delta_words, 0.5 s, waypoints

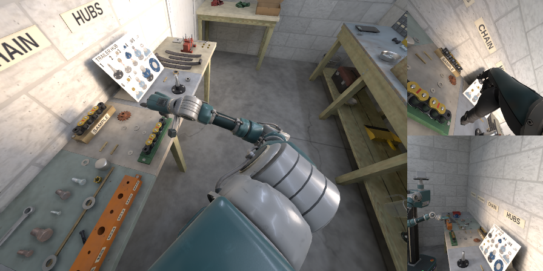R -220 449 427, -40 79 46, -85 -51 14, 72, tips 16 -12 123, 15 106 124, 6 43 74, -10 40 66, -22 39 59. Base. Camera 637, 0 84 55, 100 0 0

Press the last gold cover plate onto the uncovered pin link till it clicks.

done
